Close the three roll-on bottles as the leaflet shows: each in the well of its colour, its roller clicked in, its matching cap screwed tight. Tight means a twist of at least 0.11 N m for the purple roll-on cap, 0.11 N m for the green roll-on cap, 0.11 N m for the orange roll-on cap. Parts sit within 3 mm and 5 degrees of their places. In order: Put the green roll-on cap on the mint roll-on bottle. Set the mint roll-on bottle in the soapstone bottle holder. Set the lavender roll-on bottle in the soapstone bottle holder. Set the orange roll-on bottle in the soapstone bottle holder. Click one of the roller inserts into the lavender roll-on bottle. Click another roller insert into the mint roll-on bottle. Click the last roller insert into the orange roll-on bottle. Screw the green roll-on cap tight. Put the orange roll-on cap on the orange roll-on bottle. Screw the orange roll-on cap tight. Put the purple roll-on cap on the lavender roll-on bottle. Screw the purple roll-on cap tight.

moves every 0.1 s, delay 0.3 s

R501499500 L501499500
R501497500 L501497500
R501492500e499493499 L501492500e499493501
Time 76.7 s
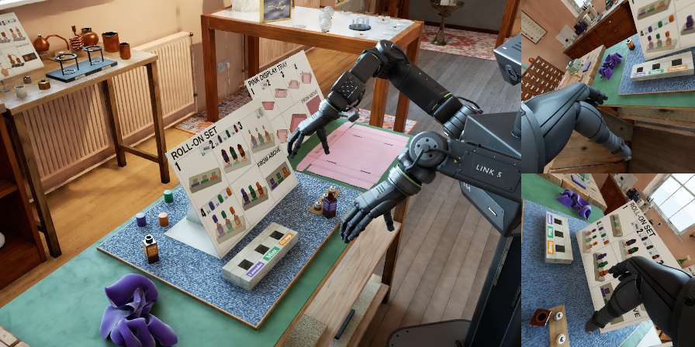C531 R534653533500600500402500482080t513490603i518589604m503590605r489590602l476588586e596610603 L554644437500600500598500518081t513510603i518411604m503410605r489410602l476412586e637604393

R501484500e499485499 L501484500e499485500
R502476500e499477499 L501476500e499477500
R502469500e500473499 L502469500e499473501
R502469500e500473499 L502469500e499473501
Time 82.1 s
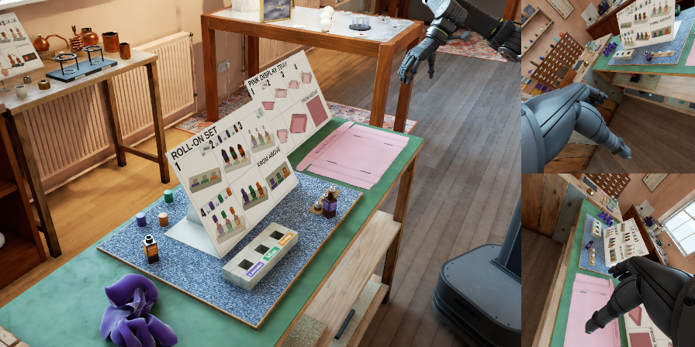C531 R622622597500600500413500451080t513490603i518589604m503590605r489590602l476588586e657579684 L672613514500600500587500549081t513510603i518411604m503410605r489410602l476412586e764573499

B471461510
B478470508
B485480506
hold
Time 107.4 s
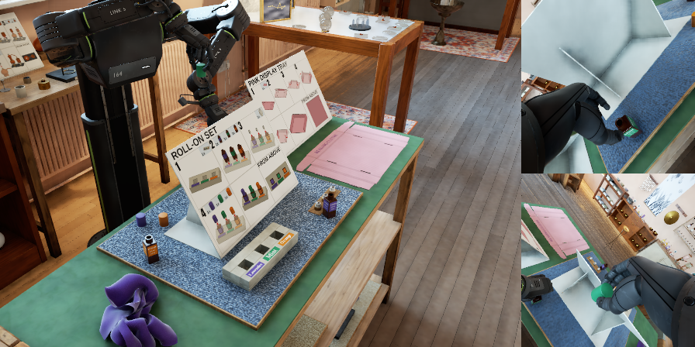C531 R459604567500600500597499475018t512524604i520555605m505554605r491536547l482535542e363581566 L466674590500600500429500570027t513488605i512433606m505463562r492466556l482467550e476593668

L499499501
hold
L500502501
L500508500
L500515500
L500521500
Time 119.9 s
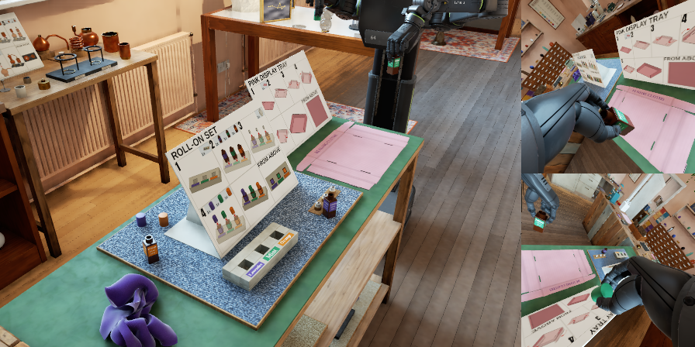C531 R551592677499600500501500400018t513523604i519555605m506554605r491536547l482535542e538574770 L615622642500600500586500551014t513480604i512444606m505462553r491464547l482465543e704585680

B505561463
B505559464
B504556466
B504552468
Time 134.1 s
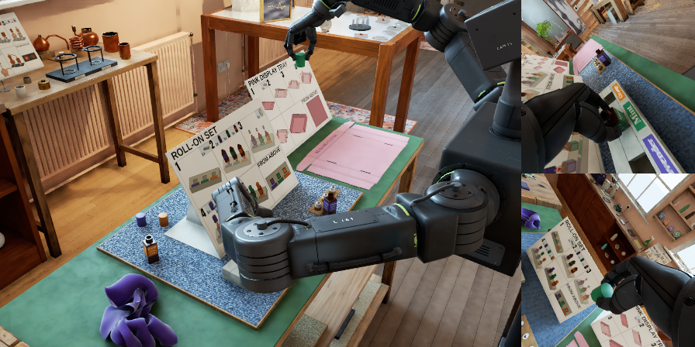C531 R526592552500600500401500512018t513523604i520554605m505554604r491536547l482535542e620573551 L502683477500600500445500416019t513483605i512441606m505462553r491464547l482465543e504619389

L503477502500498500500i501497500m500500506r500501506e499487499
L507471505500496500500m500500504l501500501
L515474513500490500500r500501504l501500501
L524481521500483501500m500500502r500500502
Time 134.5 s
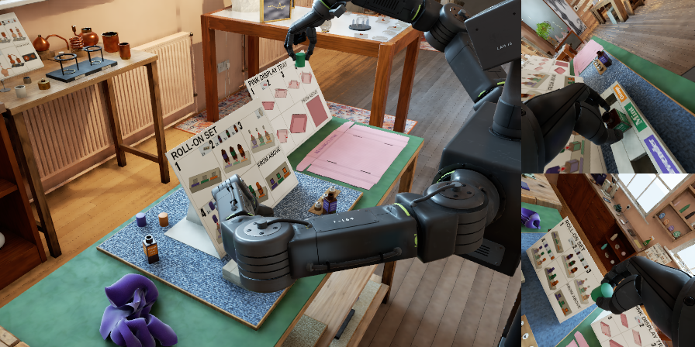C531 R526592552500600500401500512018t513523604i520554605m505554604r491536547l482535542e620573551 L502681477500600500445500416025t513487605i512434605m505464558r491466551l481467547e504618389

L534489531500475501500l500500501
L542494539500470500500t500501500i500499500r500500501l500500501
L548496544500468500500l500500501
L551497546501467500500l500500501e500484555
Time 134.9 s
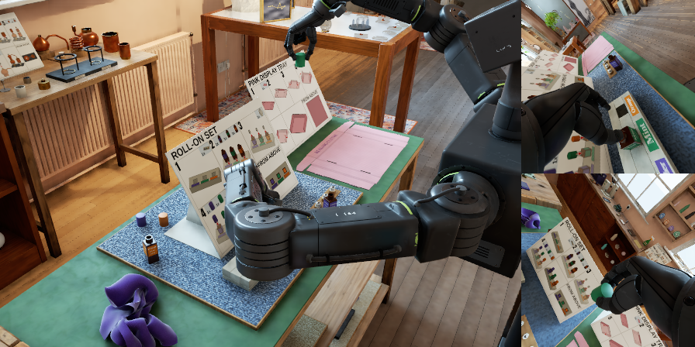C531 R526592552500600501401500512018t513523604i520554605m505554604r491536547l482535542e620574551 L507673482500600500458499409026t513487605i513434606m505464562r492466555l482467548e503613389

L552497547501467500500l500500501
L552497547502467500500
L552496548502468500500
L551498547502470500500l501500501e521510575
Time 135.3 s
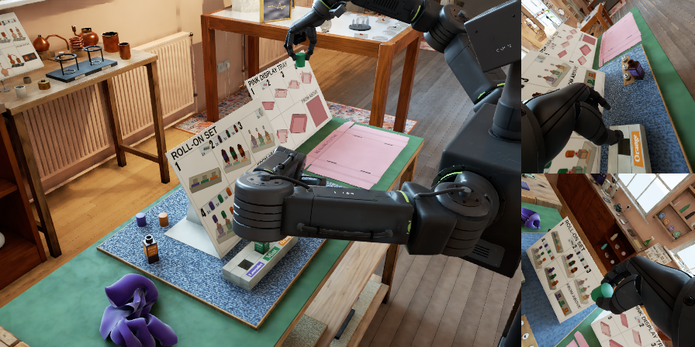C531 R526592552500600500401500512018t513523604i520554605m505554604r491536547l482535542e620574551 L523672497500600498495498400027t513488605i513434606m505464563r492466556l482467549e502606403

L547500543501474501500
Rt501513496m501496499 L540504536501479501500
L528507524501486501500
L516510513501492500500
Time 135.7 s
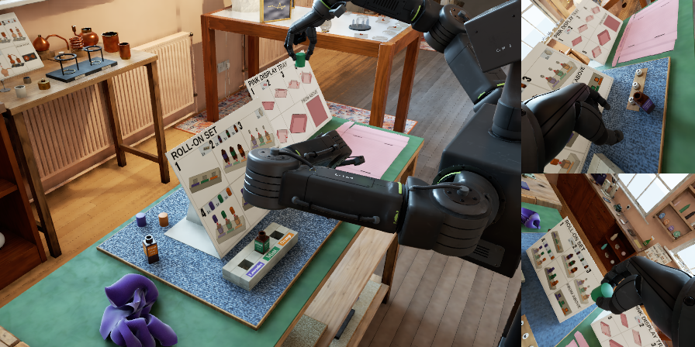C531 R526592552501600500401500512018t513523604i520554605m505554604r491536547l482535542e620574551 L540671514501600499532499405027t513488605i513433606m505464563r492466556l482467550e506608427

L507507505
hold
hold
hold
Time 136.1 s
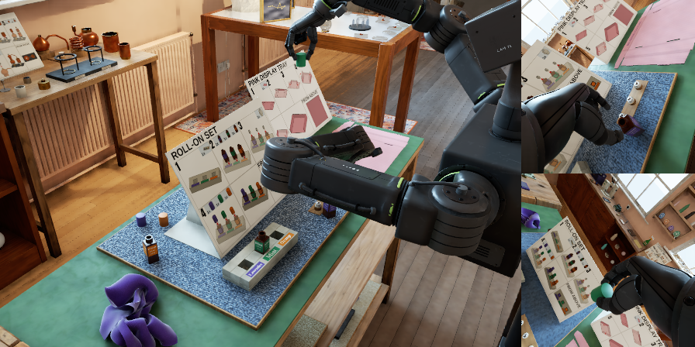C531 R527592552500600500401500512018t513523604i520554605m506554605r491536547l482535542e620574550 L550673523500600500547500412027t513488605i513433606m505464563r492466556l482467550e514611444

hold
hold
hold
L499499497
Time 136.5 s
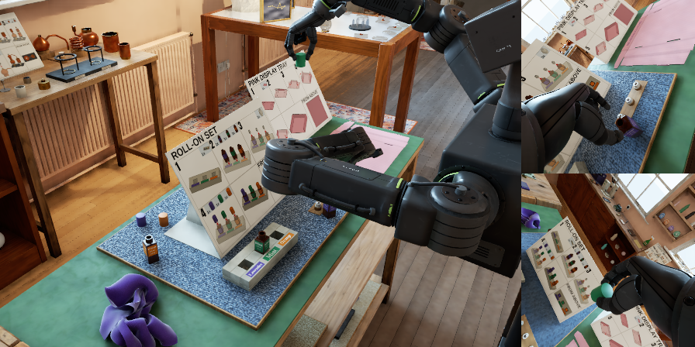C531 R526592552500600500401500512018t513523604i520554605m506554605r491536547l482535542e620574550 L550674523500600500548500412027t513488605i513433606m505464563r492466556l482467550e514612445

hold
hold
hold
L500500499
hold
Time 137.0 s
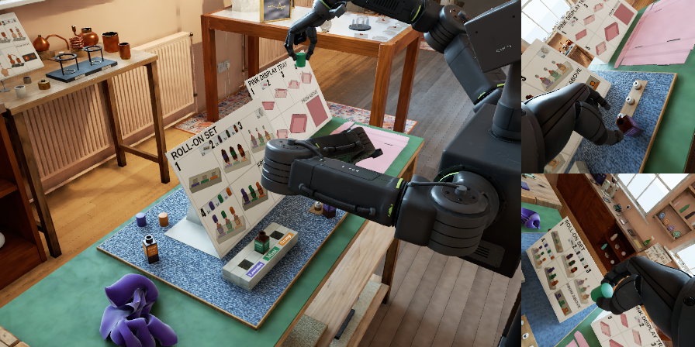C531 R526592552500600500401500512018t513523604i520554605m506554605r491536547l482535542e620574550 L550674523500600500548500412027t513488605i513433606m505464563r492466556l482467550e514612444

L500501499
Rt503513496 L501505499
L501511500500501500500
L501518500
L501523499e502513502
L501523499e502512502
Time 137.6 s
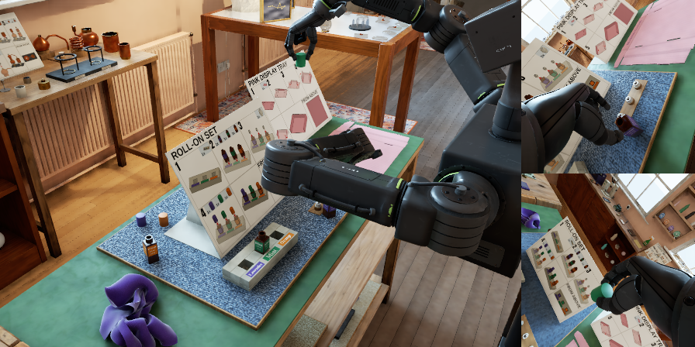C531 R526592552500600500401500512018t513523604i520554605m506554605r491536547l482535542e620574550 L550675523500600500548500412027t513488605i513433606m505464563r492466556l482467550e514613444

L500520499t500497500i500503500
L500515499t500495500i500505500
L500510498t500495500i500506500
L501506498t500495500i500507500
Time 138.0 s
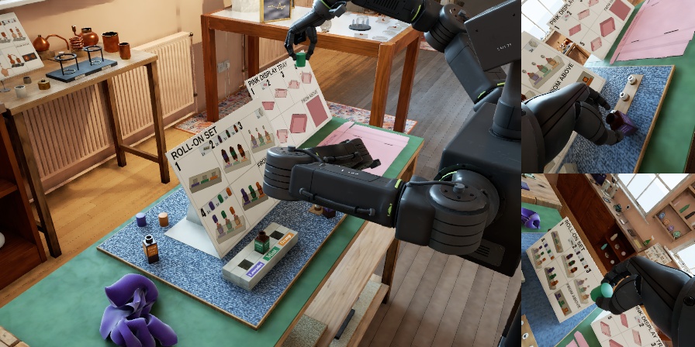C531 R526592552500600500401500512018t514523604i520554605m506554605r491536547l482535542e620574551 L550683524500600500547500412027t513488605i513434606m505464563r492466556l482467550e515617445

Rt501513497 Lt500496500i500507500
Lt500496500i500507500
Lt500501500i500507500
hold
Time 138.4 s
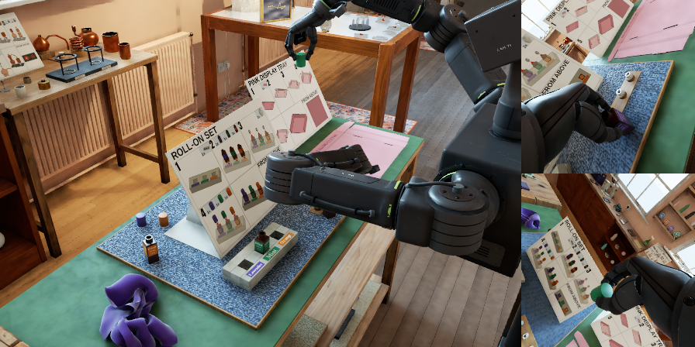C531 R526592552500600500401500512018t514523604i520554605m506554605r491536547l482535542e620574551 L550686524500600500547500412018t513483605i513441606m506464561r492466556l482467550e515619446

Lt500493499i500507498m500500501r500500499l500500499
L500502498t501487497i502512495m500500499r500500497l500500498
Lt501483496i502516494m500500498
Lm500500498l501500498
L501500498t501483496m500500498r500500498l501500498
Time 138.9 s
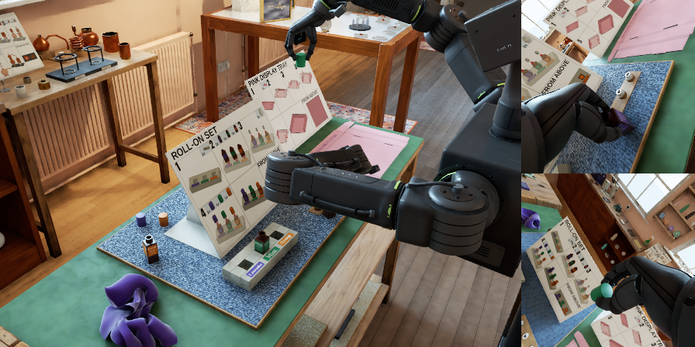C531 R526592552500600500401500512018t514523605i520554605m506554605r491536547l482535542e620574551 L550686524500600500547500412015t513482605i513446606m506464560r492466555l482467550e515619446

L500494498m500500497r500500498
L500486498t501484496r500500498l500500498
L496474495500499501500t501486497i502513496m500500497r500500498l500500498
L491466489500498500500t501491499i502509498r500500498e491478488
Re498501500 L479464477500494500500t500492499i501508498m500499498r500500498l500500498e485475476
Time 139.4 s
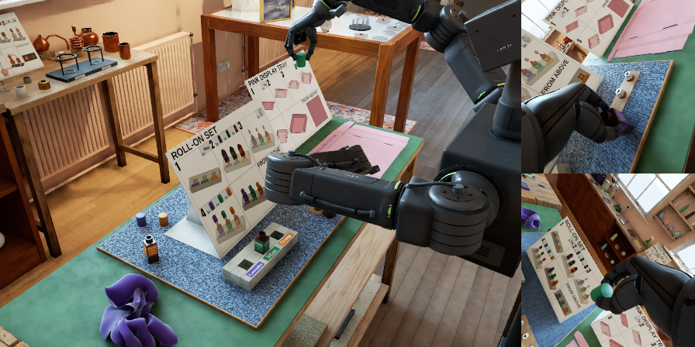C531 R526592552500600500401500512018t514523605i520554605m506554605r491536547l482535542e620574551 L550686523500600500547500412014t513481604i513446605m506463557r492466552l483467547e515620445

L467467464500491500500t501490498i502510497r500499498e481468464
L456471453500488500500t501488497i502512496l500499499e479466452
L450473447500487500500t501487497i502513496m500500499l500499499e479469441
L448474444499486500500t501485496i502514495r500499499e482476435
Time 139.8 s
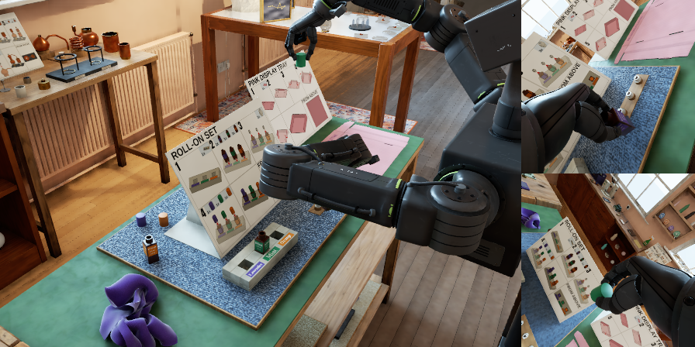C531 R527592552500600500401500512018t514523605i520554605m506554605r491536547l482535542e620574551 L546676520500600500549500413015t513482605i513446606m506463554r492467550l482467545e512613441

L447474443499486500500t501483496i502515495l500499499e487482432
L447474442499486500500e492486429
L447475442499487500500r500499499e498490429
L447475443499487500500t502484496e503494429
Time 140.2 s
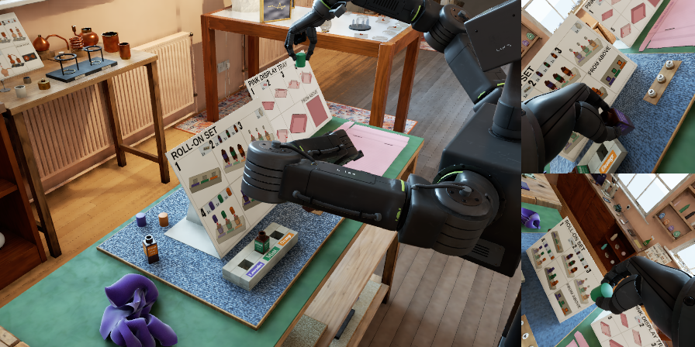C531 R526592552500600500401500512018t514523605i520554605m506554605r491536547l482535542e620574551 L530666503500600501562501421015t513482604i513446605m506462553r492466548l482466543e505602422

L448476444499488500500e508498432
L452483449499489500500e510503440
L459494455499491500500e511506452
L468513465499493500500
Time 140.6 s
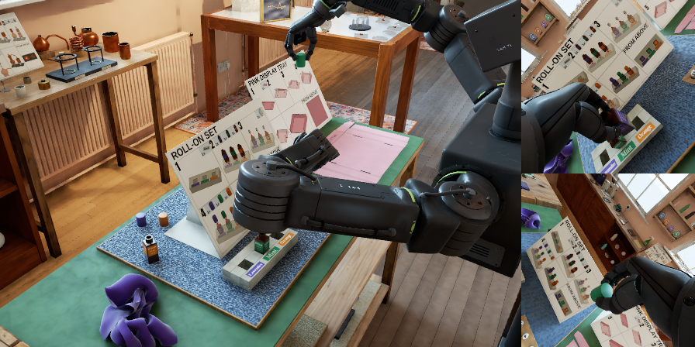C531 R526592552500600500401500512018t514523605i520554605m506554605r491536547l482535542e620574551 L512658483500600500573500432015t512481604i513446605m506463553r492464547l482465543e504598396

L476531474
Rt500514496m499495498 L484546483500497501500
L491552489
L497544494
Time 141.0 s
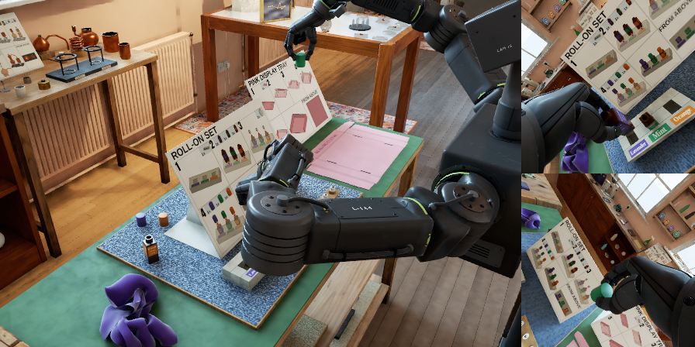C531 R526592552500600500401500512018t514523605i520554605m506554605r491536547l482535542e620574551 L497655467500600500581500441015t513481604i513446605m506463553r492464547l482465543e508600377

L500531497
L501516499
L502506500500500500500
hold
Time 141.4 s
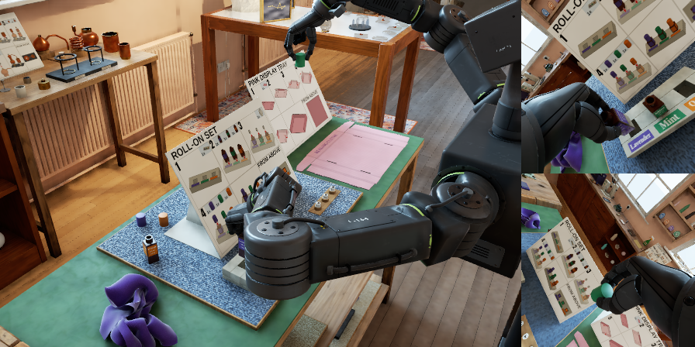C531 R526592552500600500401500512018t512523604i520554605m505554605r491536547l482535542e620574551 L492672462500600500582500443015t513481604i513446605m506463553r492464547l482465543e508608375

hold
hold
hold
hold
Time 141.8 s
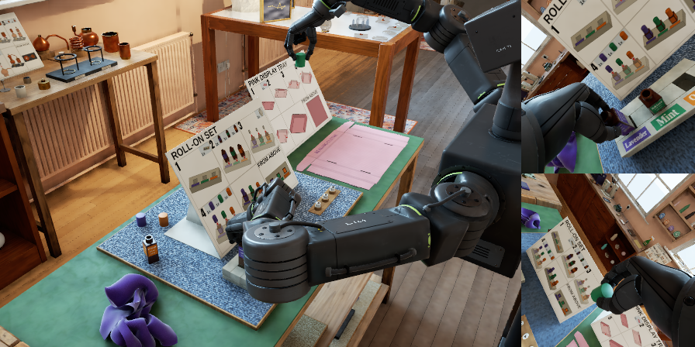C531 R526592552500600501401500512018t512523604i520554605m505554605r491536547l482535542e620574551 L492676462500600500582500443015t513481604i513446605m506463553r492464547l482465543e508610375

L502499501
hold
Rt503513496
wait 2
L501500500
L499502500500499500500
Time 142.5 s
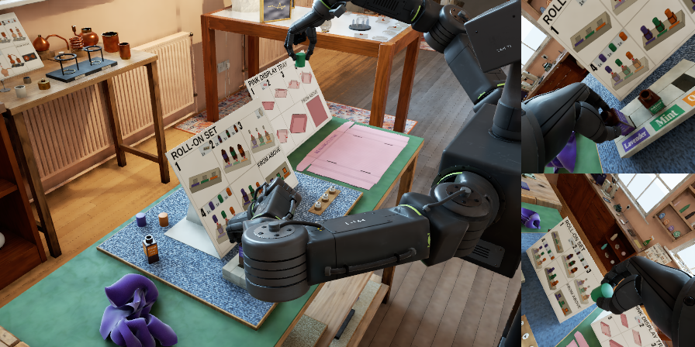C531 R526592552500600501401500512018t512523604i520554605m505554605r491536547l482535542e620574551 L492676462500600500582500443015t513481604i513446605m506463553r492464547l482465543e507610376

L499504500
L499505500
Rt501514496 L500505500
L501505500
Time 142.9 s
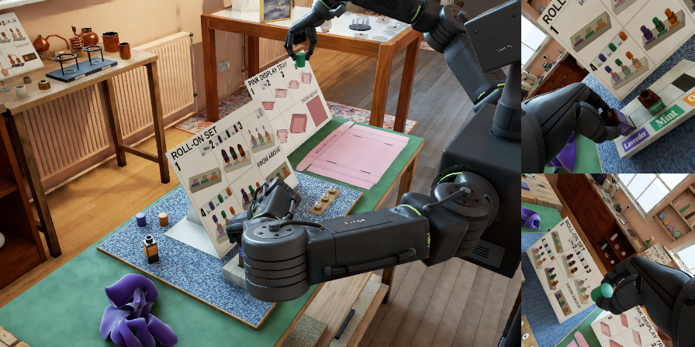C531 R526592552500600501401500512018t514523604i520554605m505554605r491536547l482535542e620574551 L492676462500600500582500443015t513481604i513446605m506463553r492464547l482465543e507610376

L501505500
L501505500
L501505499
L501505499t503483496
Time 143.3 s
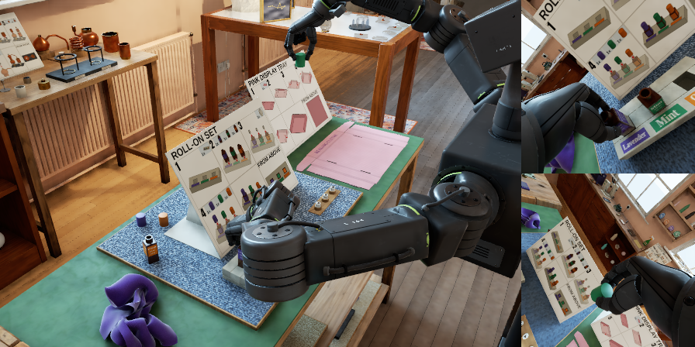C531 R526592552500600501401500512018t513523604i520554605m505554605r491536547l482535542e620574551 L491678463500600500583500444015t513481604i513446605m506463553r492464547l482465543e507611377

L502505499
L502505500
L501505500
L501505500
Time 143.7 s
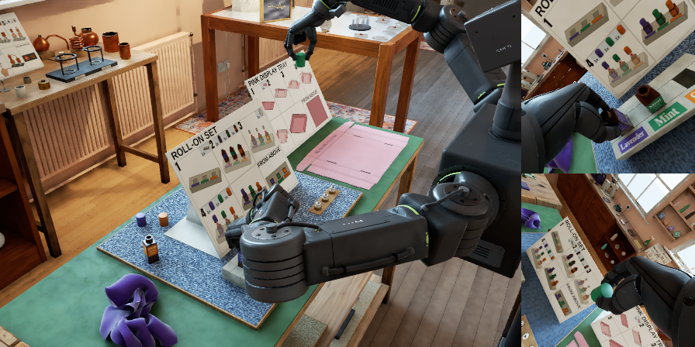C531 R526592552500600501401500512018t513523604i520554605m505554605r491536547l482535542e620574551 L491681462500600500583500444015t513481604i513446605m506463553r492464547l482465543e507612377

Rt500513496 L501504500
hold
hold
hold
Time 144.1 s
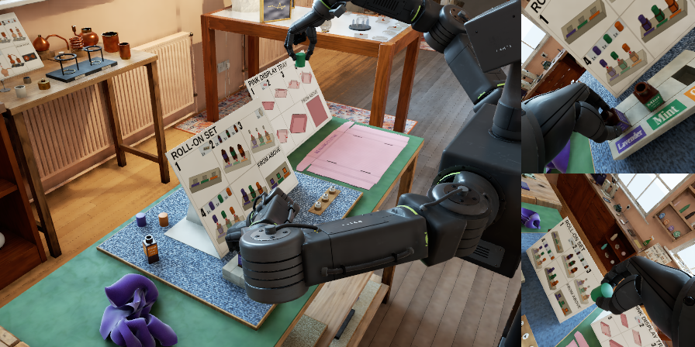C531 R526592552500600501401500512018t513523604i520554605m505554605r491536547l482535542e620574551 L491683462500600500583500444015t514481604i513446605m506463553r492464547l482465543e507613377

Lt501491498i501508498
L501500500t500499500i500501500
Lt500501500i500499500
Lt500502500i500499500
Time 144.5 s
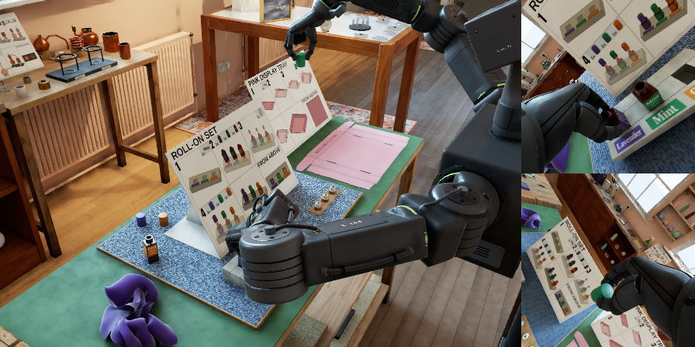C531 R526592552500600501401500512018t512523604i520554605m505554605r491536547l482535542e620574551 L491683463500600500583500444014t514481604i513446605m506463553r492464547l482465543e507613378

Rt502514497 Lt500502500i500498500
Lt500502500
hold
Lt500499500i500497500m500501503r500500501l500501502
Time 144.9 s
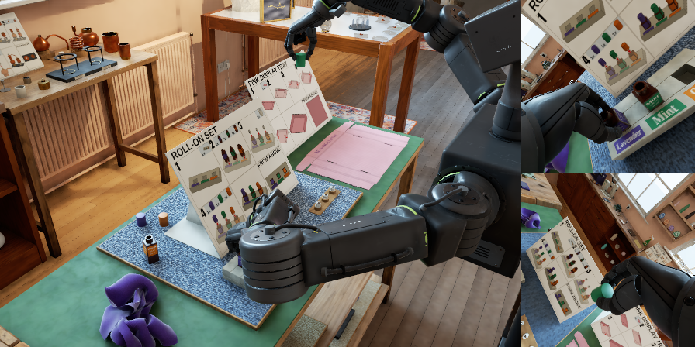C531 R526592552500600501401500512018t512523604i520554605m505554605r491536547l482535542e620574551 L491683463500600500583500444018t513483605i513444606m506463553r492464547l482465543e507613378

Lt500498500m500501506r500501503l500501503
Lm500501506r500503504l501502504
L501497499t500502500i500495500m500500505r500501505l501501504
L501491499t500504500i500494500m500500502l500500503
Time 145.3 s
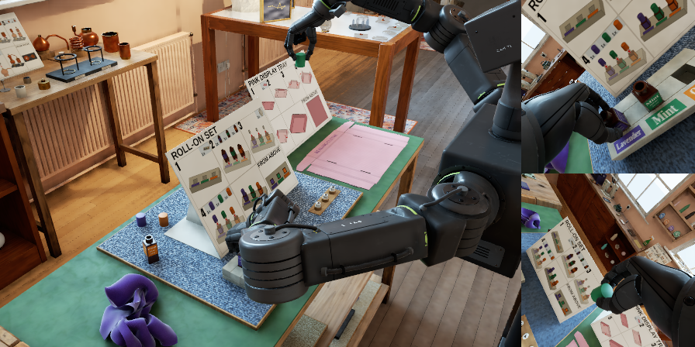C531 R526592552500600501401500512018t512523605i520554605m505554605r491536547l482535542e620574551 L491683463500600500583500444019t513484605i513442606m506463554r492464548l482466544e507613378

L500484499t499504500m499500504r500500503l500500502
L498475497500501500500
L491473493499502500500r500500502l500500501
L479476487499504501500l500500501
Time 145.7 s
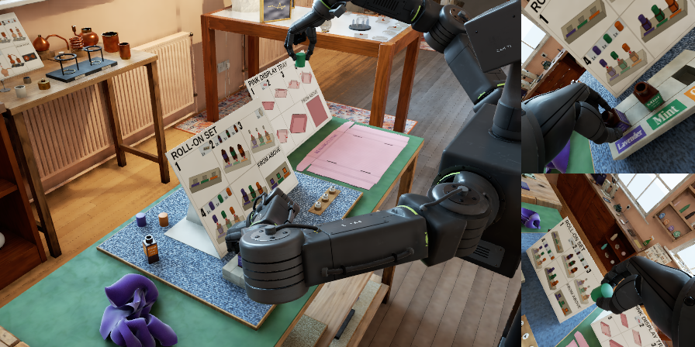C531 R526592552500600500401500512018t512523605i520554605m505554605r491536547l482535542e620574551 L491682462500600500583500444023t513486605i513436606m506464560r492466553l482467548e507613377

L465484481498506502500l500500501e508492482
L451490477497509502500e507495485
L441494480497511503500t500501500i500499500e504495492
L434496488497512503500e497496507
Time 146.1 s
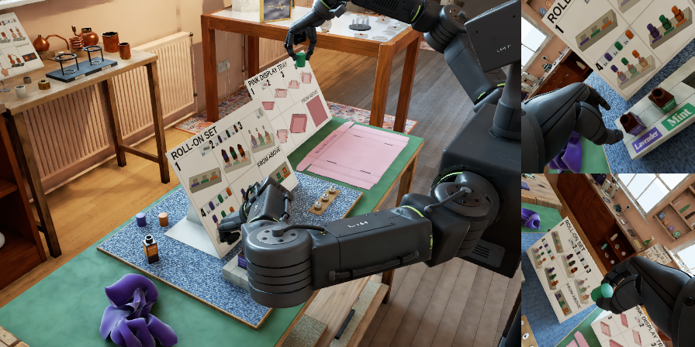C531 R526592552500600500401500512018t512523605i520554605m505554605r491536547l482535542e620574551 L487674460500600499581500441026t513487605i513434606m505464563r492466555l482467549e508610373

L431497500497512504500e490495524
L432496514497512505500
L436496528497512505500
L443497541498511505500
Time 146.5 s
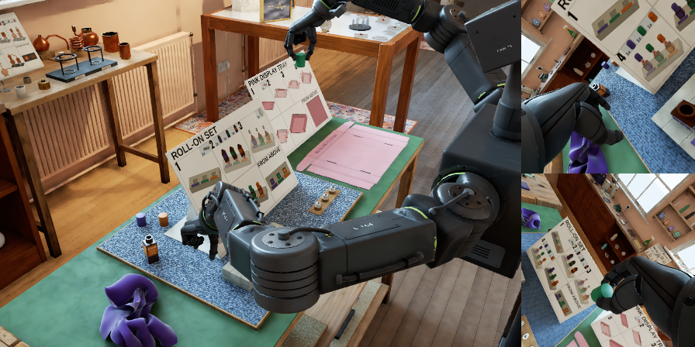C531 R526592552500600501401500512018t512523605i520554605m505554605r491536547l482535542e620574551 L466672453497600495572499431027t512488605i513434606m505464563r492466555l482467550e510608370

L453499547498509504500
L465502548499507504500
L477505541499505503500
L488509528
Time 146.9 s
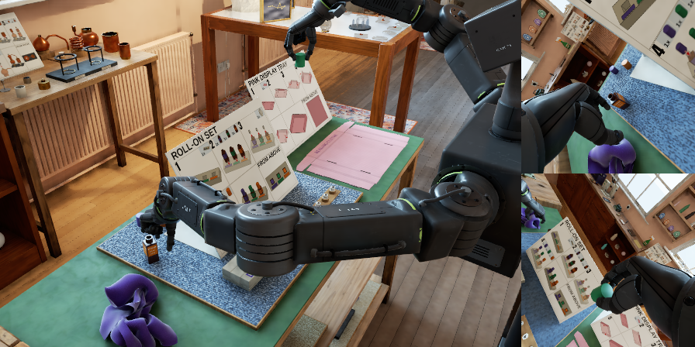C531 R526592552500600501401500512018t512523605i520554605m505554605r491536547l482535542e620574551 L442671463492599493562499421027t512488605i513434606m505464563r492466555l482467550e504608386

Rt503514496 L495509516
L500506507
hold
L502500500500501501500
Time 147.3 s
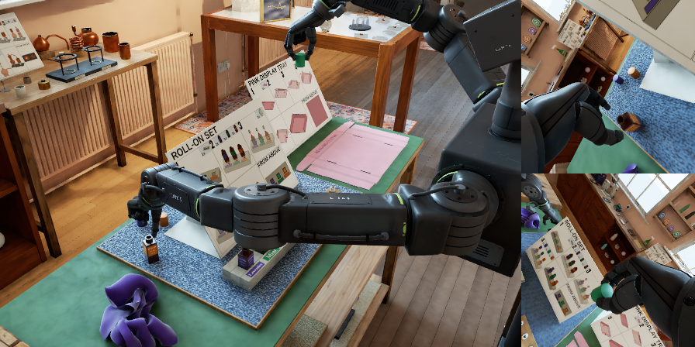C531 R526592552500600501401500512018t512523605i520554605m505554605r491536547l482535542e620574551 L434673475490599492557499418027t512488605i513433606m505464563r492466555l482467550e502613406

hold
hold
hold
L503505500500501500500
